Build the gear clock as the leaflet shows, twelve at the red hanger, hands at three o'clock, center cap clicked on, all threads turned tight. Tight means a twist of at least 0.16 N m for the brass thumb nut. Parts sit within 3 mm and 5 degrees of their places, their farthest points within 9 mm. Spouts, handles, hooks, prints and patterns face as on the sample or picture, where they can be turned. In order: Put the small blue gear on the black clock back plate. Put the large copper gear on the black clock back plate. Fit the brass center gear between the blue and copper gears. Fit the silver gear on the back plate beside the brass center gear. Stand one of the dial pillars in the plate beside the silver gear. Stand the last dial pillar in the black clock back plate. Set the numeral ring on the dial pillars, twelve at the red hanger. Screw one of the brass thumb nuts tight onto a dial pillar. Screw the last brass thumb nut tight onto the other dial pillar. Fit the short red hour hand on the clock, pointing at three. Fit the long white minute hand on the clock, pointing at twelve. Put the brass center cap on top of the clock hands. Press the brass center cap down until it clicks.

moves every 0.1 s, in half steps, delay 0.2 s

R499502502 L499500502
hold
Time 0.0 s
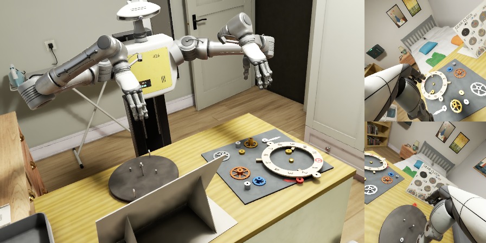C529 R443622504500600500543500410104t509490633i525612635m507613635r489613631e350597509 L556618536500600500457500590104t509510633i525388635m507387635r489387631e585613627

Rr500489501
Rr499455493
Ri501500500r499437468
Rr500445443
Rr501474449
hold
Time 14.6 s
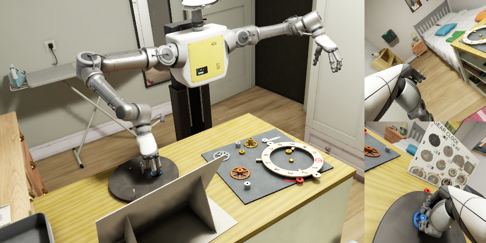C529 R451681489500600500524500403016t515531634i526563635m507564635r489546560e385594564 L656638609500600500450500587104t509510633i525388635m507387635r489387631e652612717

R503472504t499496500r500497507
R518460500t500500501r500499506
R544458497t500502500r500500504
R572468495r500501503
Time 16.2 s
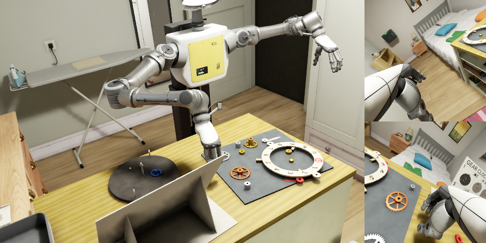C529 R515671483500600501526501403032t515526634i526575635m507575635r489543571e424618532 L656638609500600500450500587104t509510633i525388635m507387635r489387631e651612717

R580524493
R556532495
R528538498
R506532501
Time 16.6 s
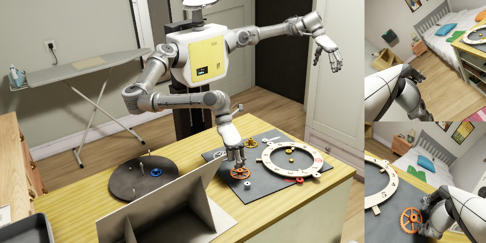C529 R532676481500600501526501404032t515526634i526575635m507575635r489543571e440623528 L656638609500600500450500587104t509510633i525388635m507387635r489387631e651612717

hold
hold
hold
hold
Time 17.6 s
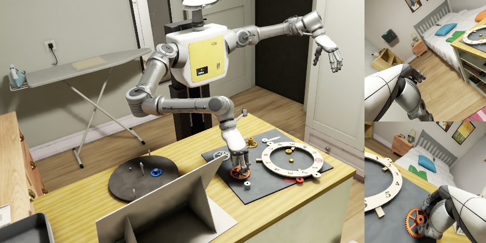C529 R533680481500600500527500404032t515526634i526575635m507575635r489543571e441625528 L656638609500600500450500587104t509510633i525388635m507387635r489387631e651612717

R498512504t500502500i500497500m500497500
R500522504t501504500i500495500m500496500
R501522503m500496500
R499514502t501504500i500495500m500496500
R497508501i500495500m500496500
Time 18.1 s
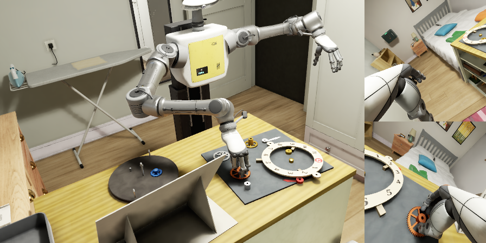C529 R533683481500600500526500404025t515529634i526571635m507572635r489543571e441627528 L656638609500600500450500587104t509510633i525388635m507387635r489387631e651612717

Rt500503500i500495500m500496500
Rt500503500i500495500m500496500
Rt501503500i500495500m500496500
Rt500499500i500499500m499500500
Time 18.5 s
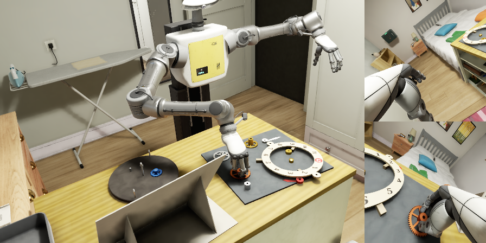C529 R533684481500600500527500404018t515532634i526565636m507568635r489543571e441627528 L656638609500600500450500587104t509510633i525388635m507387635r489387631e651612717

Rt500506499i499498499m500498499r500500499
Rt501513497i499495498m500495498r500500497
Rt501516496i499494498m500494498
R497498501t501511497i499495498m500495498r500500497
R497476501t501512497i499494498m499494498r500500497
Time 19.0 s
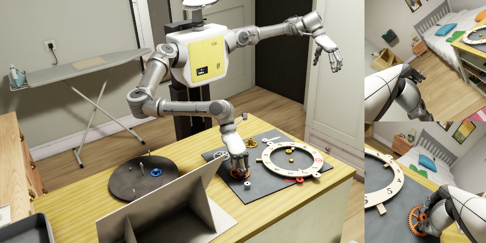C529 R533684481500600500527500404016t516533634i526564635m507567635r489543569e441627528 L656638609500600500450500587104t509510633i525388635m507387635r489387631e651612717

R497450501t501512497i499493498m499493498r500500497
R489426504500502500500t501514496m500492497r500500497
R475416505500504500500t501515496i498492498m500492497r500501497
R444424510500510500500t501516495i498492497m500492496r500501497
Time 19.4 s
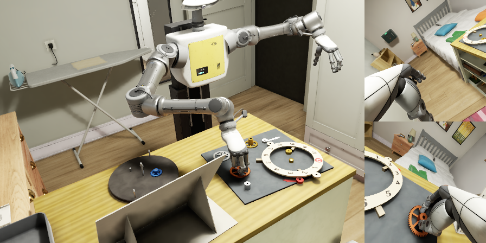C529 R533677481500600500526500404015t516534634i526564635m506566636r489543566e440622528 L656638609500600500450500587104t509510633i525388635m507387635r489387631e651612717

R413444513500516500500t501517495r500501497
R393464514502520501500t501516495i498491497
R386478515502522501500t501517495r500501498
R385492516502522501500t501517495
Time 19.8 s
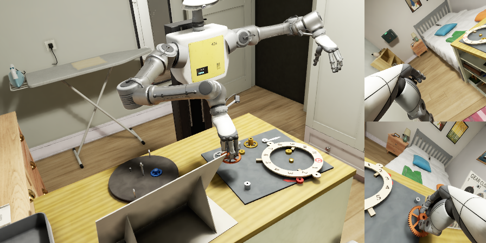C529 R520663483500600499518499402014t516534634i526563635m507566635r489545562e427614531 L656638609500600500450500587104t509510633i525388635m507387635r489387631e651612717

R384498518502522501500t501517495r500502499
R384500518502524501500t501517495
R384500518500524500500t501517495
R384502518500522500500t501517495
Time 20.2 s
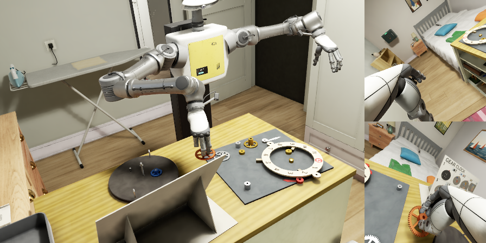C529 R495660486500600500502500400014t516534634i526563636m507566635r489546560e409607540 L656638609500600500450500587104t509510633i525388635m507387635r489387631e651612717

R384502518502522501500t501517495
R385500516502524501500t501517495
R385500516501524503500t501517495
R386500517501522503500t501517495
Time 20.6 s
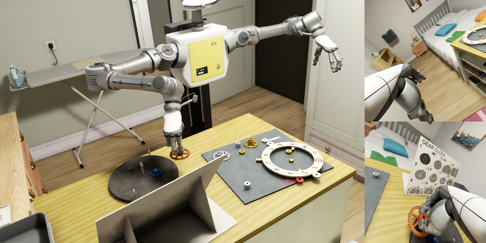C529 R471661490501600500485500401014t516534634i526563636m507566635r489547560e394598553 L656638609500600500450500587104t509510633i525388635m507387635r489387631e651612717

R386500517500522500500t501517495
R386500519500524500500t501517495m500492497
R386504517500522500500t500517494
R395514517502518501500t500517494
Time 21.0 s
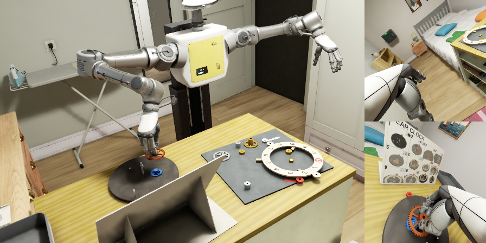C529 R447661493501600500469500405014t516534634i526563636m507566635r489547560e385585567 L656638609500600500450500587104t509510633i525388635m507387635r489387631e652612717

R408526514502514501500t500517495
R437544511499510502500t500516495
R469558505t500516495
R492560503t500516495
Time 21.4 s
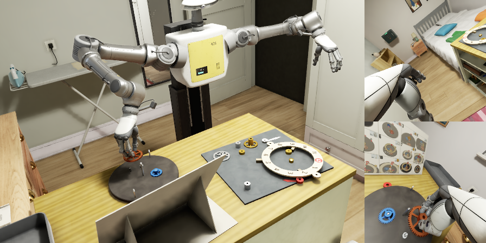C529 R426665496500600501457501410015t516534634i526563636m507566635r489547560e382577576 L656638609500600500450500587104t509510633i525388635m507387635r489387631e652612717

R499548502t500516495
R500526504500500500500t500517495
R500508504t500517495
Rt500516495
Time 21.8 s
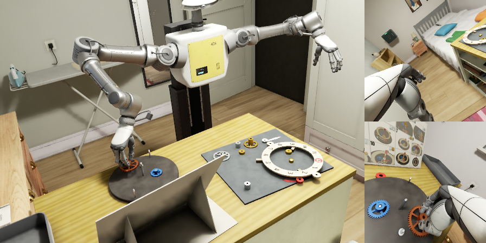C529 R424676496500600500456500410015t516534634i526563636m507566635r489547560e382581573 L656638608500600500450500587104t509510633i525388635m507387635r489387631e652612717

Rt500516495
Rt500516495
Rt500517495
R502498501t500517495
Rt500516495
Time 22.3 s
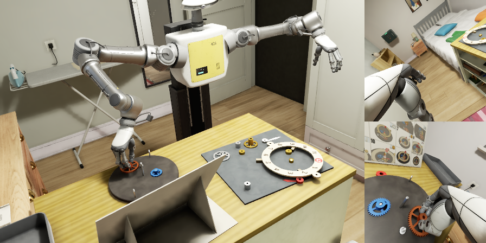C529 R424676496500600500456500410015t516534634i526563636m507566635r489547560e382581573 L656638609500600500450500587104t509510633i525388635m507387635r489387631e652612717

Rt500516495
R501500503t500516495
Rt500516495
Rt500516495
Rt500516495
R499504502t500516495
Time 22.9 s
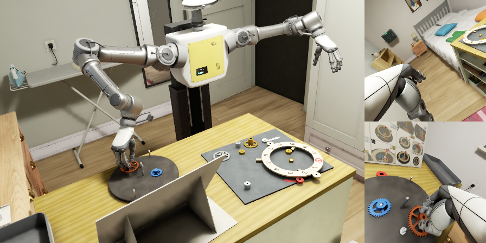C529 R424676496500600500456500410015t516534634i526563636m507566635r489547560e382582573 L656638609500600500450500587104t509510633i525388635m507387635r489387631e652612717

R498508504t500516495
R498510504t500516495
R501510503t500516495i498492497
R501510503t500516495
R499510502t500516495
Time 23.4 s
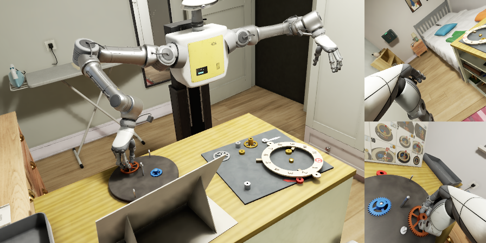C529 R424678496500600500456500410015t516534634i526563636m507566635r489547560e382583572 L656638609500600500450500587104t509510633i525388635m507387635r489387631e652612717

R499510502t500516495
R501510503t499516495
R501510503t499516494
R499510502t499516494
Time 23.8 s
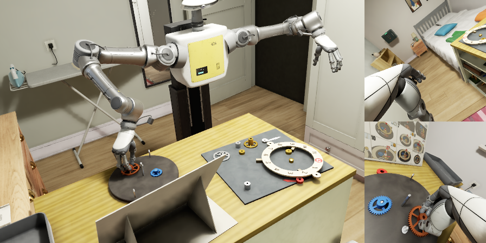C529 R424680496500600500456500410015t516534634i526564635m507566635r489547560e382584571 L656638609500600500450500587104t509510633i525388635m507387635r489387631e652612717

R499510502t499516495
R499508502t499516495
Rt499517495
R499500502t499517495
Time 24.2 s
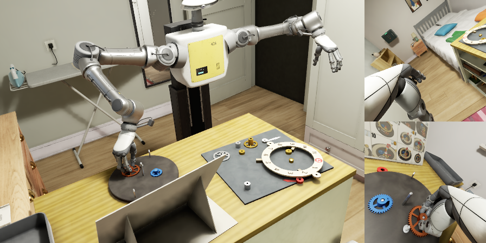C529 R424682496500600500456500410015t516533634i525563635m507566635r489547560e383585570 L656638609500600500450500587104t509510633i525388635m507387635r489387631e652612717

Rt499517495
Rt499517495
R501500503t499517495
Rt499517495
Rt499517495
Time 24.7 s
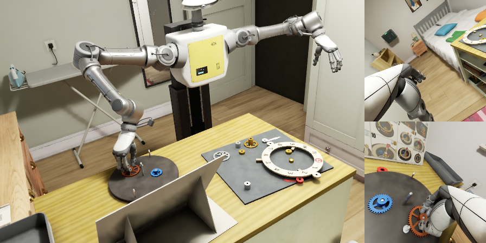C529 R424681496500600500456500410016t516532634i526564635m507566635r489547560e383585571 L656638609500600500450500587104t509510633i525388635m507387635r489387631e652612717

Rt499510497i499495498m500495498
Rt500502500i500499500m500499500
R499500502t500499500i500501500m500501500
hold
Rt500500499i500501500m500501500
Rt500499500i500501500m500501500
Rt499496500i500504500m500504500
Rt499494500i500509500m500507500r500498504
R499492502t499496500m500505500r500499505
R501472503t500499500i500505500r500499506
R513452506t500501500r500499506
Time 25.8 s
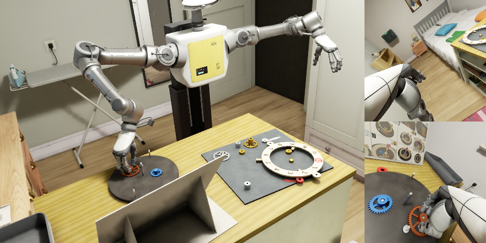C529 R424681496500600500456500410028t515527634i526571635m507572635r489546562e382584571 L656638609500600500450500587104t509510633i525388635m507387635r489387631e652612717

R537442512r500499505
R563448518t500501500r500498504
R587462523
R601478526
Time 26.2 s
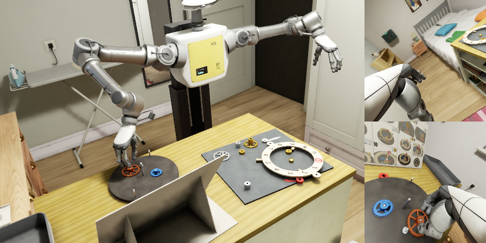C529 R429671498500600500456500410030t515527634i526574635m507574635r489544569e383581572 L656638609500600500450500587104t509510633i525388635m507387635r489387631e652612717

R605490528
R606498528
R606502528
R606502528
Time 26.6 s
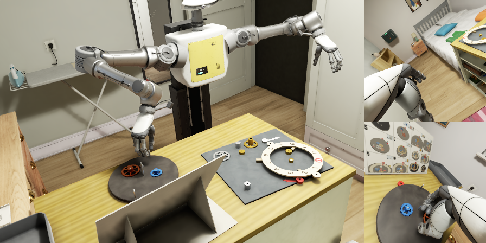C529 R450666503500600500456500410030t515528634i526574635m507574635r489543571e387593561 L656638609500600500450500587104t509510633i525388635m507387635r489387631e652612717

R608502529500498500500
R606502528e585554424
R606502528
R606502528e601526432
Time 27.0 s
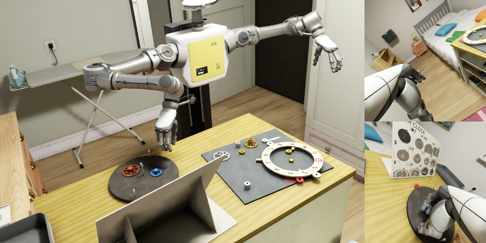C529 R473666509500600500457500410030t515528634i526574635m507574635r489543571e402607545 L656638609500600500450500587104t509510633i525388635m507387635r489387631e652612717

R606502530e610498436
R606500528e615478443 Le504498497
R606500528501498498500e620468452
R606500528e622462462
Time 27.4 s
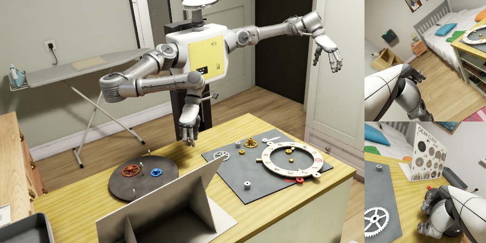C529 R496667514500600500457500410030t515528634i526574635m507574635r489543571e424609532 L656638609500600500450500587104t509510633i525388635m507387635r489387631e652612717

R604502529e623454472
R605502528e630448482
R605500528e629444493
R605500528500498500500e626442502
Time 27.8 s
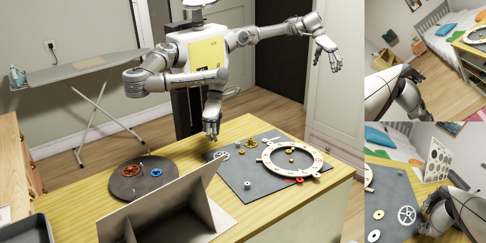C529 R519667520500600500457500410030t515528634i526574635m507574635r489543571e451601525 L656638609500600500450500587104t509510633i525388635m507387635r489387631e652612717

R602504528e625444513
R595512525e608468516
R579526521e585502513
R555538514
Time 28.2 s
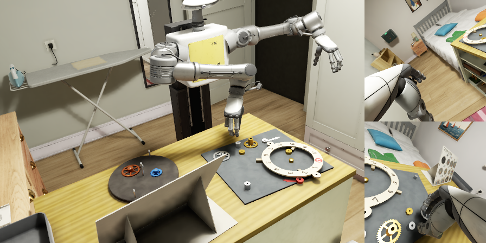C529 R542667526499600500458499409030t515528634i526574635m507574635r489543571e477591527 L656638609500600500450500587104t509510633i525388635m507387635r489387631e652612717

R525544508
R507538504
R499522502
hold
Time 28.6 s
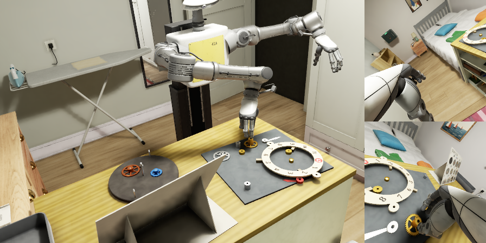C529 R552675528499600500458500409030t515528634i526574635m507574635r489543571e486597528 L656638609500600500450500587104t509510633i525388635m507387635r489387631e652612717

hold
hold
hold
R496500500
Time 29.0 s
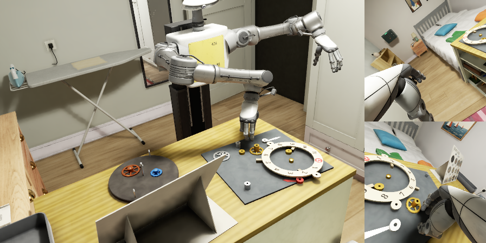C529 R552676528500600500458500409030t515528634i526574635m507574635r489543571e486597528 L656638609500600500450500587104t509510633i525388635m507387635r489387631e651612717

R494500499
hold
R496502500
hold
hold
